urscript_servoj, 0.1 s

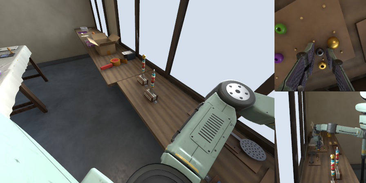R joints 11 103 98 93 77 82 -46, 521 -457 810, 0 0 -100, 83 56 0, 27. Torso joints 602. Base. Camera 228 41 1337, 64 36 -68, 49 -87 0
servoj([0.1920, 1.8062, 1.7054, 1.6289, 1.3427, 1.4299, -0.8089])
rq_move(198)
set_torso([0.602])
set_base([0.000, 0.000, 0.0000])

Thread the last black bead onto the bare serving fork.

servoj([0.1922, 1.8054, 1.7065, 1.6291, 1.3435, 1.4287, -0.8092])
rq_move(230)
